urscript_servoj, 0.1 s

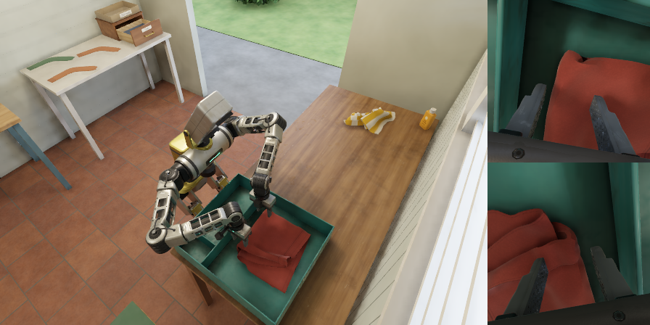R joints 97 53 -85 110 -87 96 147, 429 -219 71, 9 0 -100, -100 0 -9, 49. L joints 122 2 -115 87 -60 71 163, 430 -41 71, 9 0 -100, 100 0 9, 50. Torso joints 233. Base. Camera 824 -615 1180, -44 51 -74, 79 61 -5
servoj([1.6946, 0.9280, -1.4778, 1.9229, -1.5100, 1.6768, 2.5652]) # right
rq_move(140) # right
servoj([2.1226, 0.0430, -2.0006, 1.5140, -1.0554, 1.2364, 2.8498]) # left
rq_move(139) # left
set_torso([0.233])
set_base([0.000, 0.000, 0.0000])

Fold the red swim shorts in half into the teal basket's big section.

servoj([1.7476, 0.9131, -1.4604, 1.8972, -1.4662, 1.7208, 2.5610]) # right
rq_move(137) # right
servoj([2.1625, 0.0547, -1.9705, 1.5005, -1.0320, 1.2775, 2.8353]) # left
rq_move(135) # left
